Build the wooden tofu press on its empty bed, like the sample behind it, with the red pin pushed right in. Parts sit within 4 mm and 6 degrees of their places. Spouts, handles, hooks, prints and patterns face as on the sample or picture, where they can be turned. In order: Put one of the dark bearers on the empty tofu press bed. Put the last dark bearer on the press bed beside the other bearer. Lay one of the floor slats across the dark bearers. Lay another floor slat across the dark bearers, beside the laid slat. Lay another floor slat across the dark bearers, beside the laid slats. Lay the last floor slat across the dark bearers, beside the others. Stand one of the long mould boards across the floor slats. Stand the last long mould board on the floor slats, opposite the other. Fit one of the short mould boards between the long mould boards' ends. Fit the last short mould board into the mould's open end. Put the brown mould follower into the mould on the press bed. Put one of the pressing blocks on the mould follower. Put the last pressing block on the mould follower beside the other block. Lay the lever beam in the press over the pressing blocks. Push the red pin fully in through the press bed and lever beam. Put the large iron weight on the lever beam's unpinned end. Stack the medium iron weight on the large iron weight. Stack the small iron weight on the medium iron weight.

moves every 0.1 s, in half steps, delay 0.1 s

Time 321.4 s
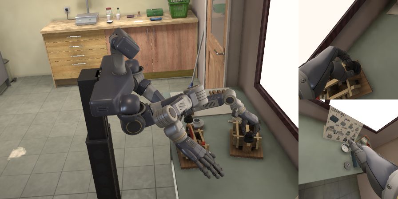C528 R531691463499600501587502450028t556604574i527641600m504653602r482644597l460621587e541655537 L619736574501600502403500524025t514473624i524434625m506434625r490457556l478459551e522710595

Lt500484495i499510497m501506498
L498498504
hold
hold
hold
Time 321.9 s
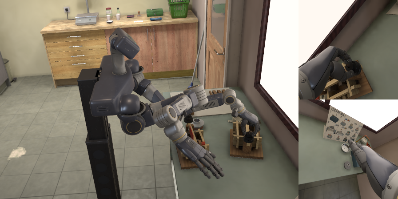C528 R531691463499600501587502450028t556604574i527641600m504653602r482644597l460621587e541655537 L619736574501600502403500524025t513474624i524434625m507434625r490457556l478459551e522710595

L498500502t501491498i499505499m500503499
Lt501500500i500500501m500501500
Lt500501500i500498500m500499500
Lt500502500i500497500m500497500
Lt500503500i500496499m500496500
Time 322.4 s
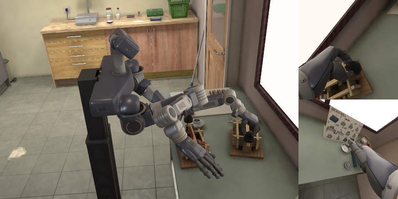C528 R531691463499600501587502450028t556604574i527641600m504653602r482644597l460621587e541655537 L619736574501600502403500524028t513476624i524433626m507433625r490457556l478459551e522710595

Lt500508500i500492500m500491500r500501502l500501502
Lt501515500i500485500m500485500r500500504l500501504
Lt501522500i500478500m500478500r500501503l500501503
Li499482500m500482500r500502506l501501505
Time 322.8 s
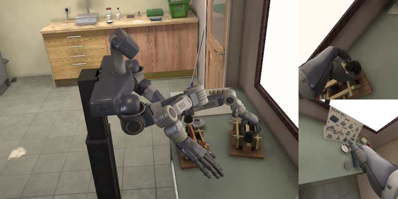C528 R531691463499600501587502450028t556604574i527641600m504653602r482644597l460621587e541655537 L619736574501600502403500524045t513483624i524424625m507423625r490458558l478459553e522710595

Lt501511500r500502505
Lr500501505l501501504
Li500499500r500500502l500500502
Lr500500502
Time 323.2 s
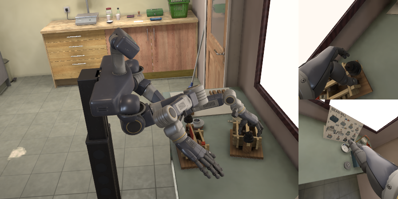C528 R531691463499600501587502450028t556604574i527641600m504653602r482644597l460621587e541655537 L619736574501600502403500524080t515501624i523406626m507406625r490460564l479461558e522710595

Ll500500501
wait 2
L498492502
L498484502
L498470502
